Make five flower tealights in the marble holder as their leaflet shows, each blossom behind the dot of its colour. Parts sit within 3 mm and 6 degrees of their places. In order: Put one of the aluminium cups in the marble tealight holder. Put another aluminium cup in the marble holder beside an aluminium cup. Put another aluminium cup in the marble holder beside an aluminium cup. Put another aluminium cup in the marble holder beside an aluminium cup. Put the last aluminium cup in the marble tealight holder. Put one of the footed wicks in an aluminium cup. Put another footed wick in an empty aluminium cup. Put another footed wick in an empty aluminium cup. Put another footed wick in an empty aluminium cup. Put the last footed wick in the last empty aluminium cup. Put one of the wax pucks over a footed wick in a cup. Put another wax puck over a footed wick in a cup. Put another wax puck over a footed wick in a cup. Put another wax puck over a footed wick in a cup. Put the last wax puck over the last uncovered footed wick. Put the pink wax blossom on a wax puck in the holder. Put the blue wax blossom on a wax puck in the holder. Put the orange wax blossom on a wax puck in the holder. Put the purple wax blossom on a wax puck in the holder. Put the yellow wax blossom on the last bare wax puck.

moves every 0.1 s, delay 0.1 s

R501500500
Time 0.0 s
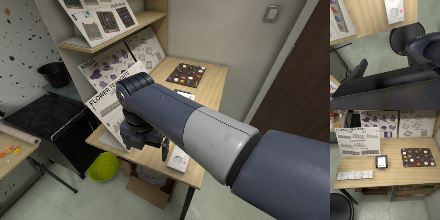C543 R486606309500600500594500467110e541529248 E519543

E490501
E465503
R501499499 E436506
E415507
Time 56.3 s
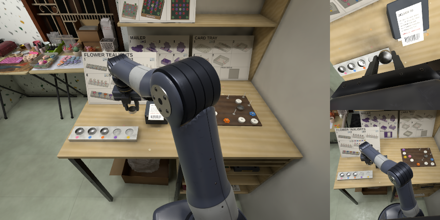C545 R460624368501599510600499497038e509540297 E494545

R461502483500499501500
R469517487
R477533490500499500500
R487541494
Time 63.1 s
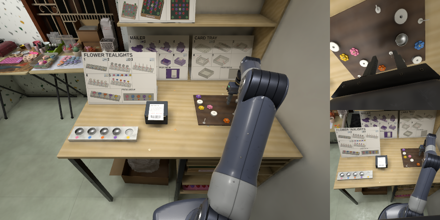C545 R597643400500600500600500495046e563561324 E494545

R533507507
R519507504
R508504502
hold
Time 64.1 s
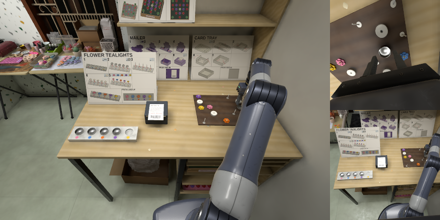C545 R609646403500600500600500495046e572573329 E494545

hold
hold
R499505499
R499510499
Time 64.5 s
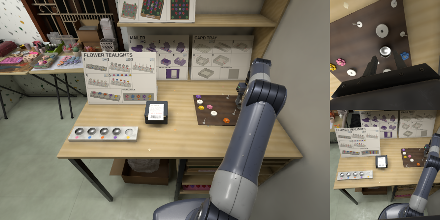C545 R609646403500600500600500495046e572572329 E494545

R499514499
R500515500
R500512499
R500507499
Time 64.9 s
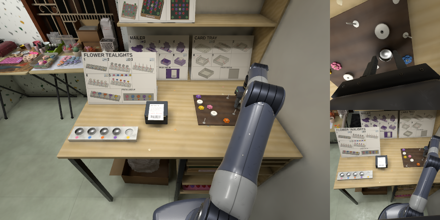C545 R609653403500600500600500495046e572574330 E494545

R500503499
hold
hold
R500499499500500500497
hold
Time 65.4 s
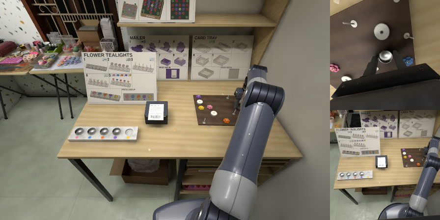C545 R609655403500600500600500495046e572575330 E494545

R499500499500500500497
hold
R500499499500500500497
hold
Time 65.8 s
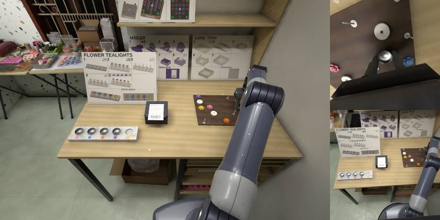C545 R609655403500600500600500495040e572575330 E494545

R500499499500500500497
hold
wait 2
R499492499
R499483499
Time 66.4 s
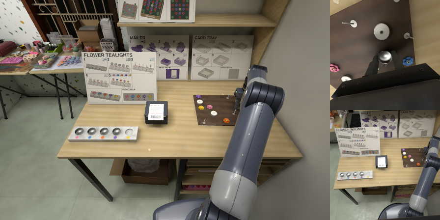C545 R609655403500600500600500495038e572575330 E494545

R496469498
R492460497
R482460494
R471469491
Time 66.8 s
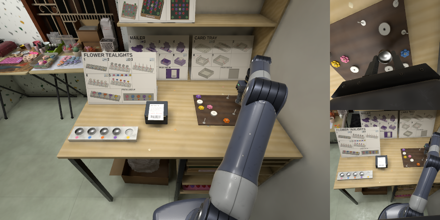C545 R606641403500600500600500495038e570570328 E494545

R460481488
R454491486
R450496485500499500500
R449497485
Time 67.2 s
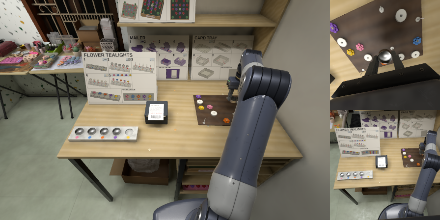C545 R589634398500600500600500495038e561557321 E494545

R448497485
R448497485
R449498485500499500500
R450498485
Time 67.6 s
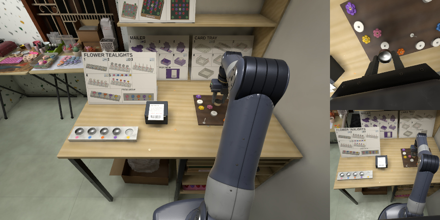C545 R566633391500600500600500496038e550547314 E494545

R450497485
R450497485
R449497485
R450498485500499501500
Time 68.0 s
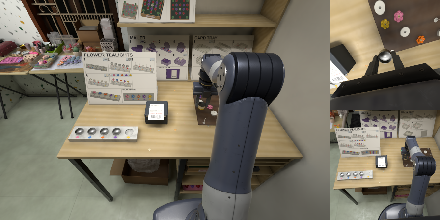C545 R544632385501600500600499496038e540541307 E494545

R449498485
R450497485
R449497485
R449498485
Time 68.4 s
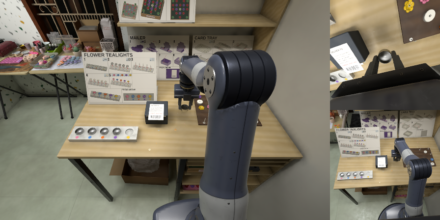C545 R521631378500600500600500497038e532538302 E494545

R450497486
R451497485500499501500
R450498485
R450498485
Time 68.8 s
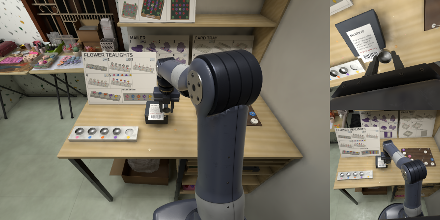C545 R499631372500600500600500498038e524537298 E494545

R449498485
R450498485500499500500
R451498486
R451499486
